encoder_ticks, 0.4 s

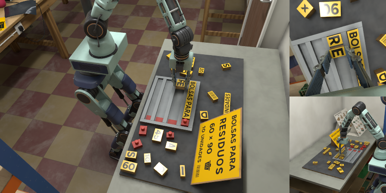R joints -18 33 -35 117 35 42 49, 447 -62 74, 0 8 -100, 100 0 0, 43. Torso joints 363. Base. Camera 558 -835 869, -24 61 -75, 96 28 -8
1847,2418,1647,3383,2449,2526,2600,43,363,0,0,2048

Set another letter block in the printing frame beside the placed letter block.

1851,2430,1660,3388,2463,2510,2593,34,363,0,0,2048
